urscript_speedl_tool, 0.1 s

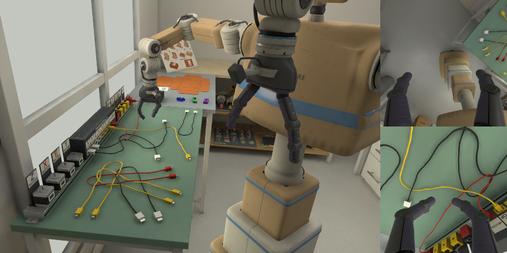R -165 492 1173, -6 100 7, -83 -1 -56, 32, tips 0 -25 146, 0 24 147. L 137 220 449, 0 100 0, -58 0 81, 126, tips 0 75 146, 0 -74 147. Base. Camera 583, 2 42 91, 100 -5 0

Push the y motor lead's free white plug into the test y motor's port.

speedl(in_tool([-0.133, -0.216, 0.063, 0.17, -0.62, 0.71]), a=5) # right
rq_move(189) # right
set_thumb([0.000, 0.000, 0.000]) # right
set_index([0.000, 0.000, 0.000]) # right
speedl(in_tool([0.001, -0.003, 0.001, 0.00, 0.00, 0.00]), a=5) # left
rq_move(0) # left
set_thumb([0.000, 0.000, 0.000]) # left
set_index([0.000, 0.000, 0.000]) # left
set_base([0.000, 0.000, 0.00])
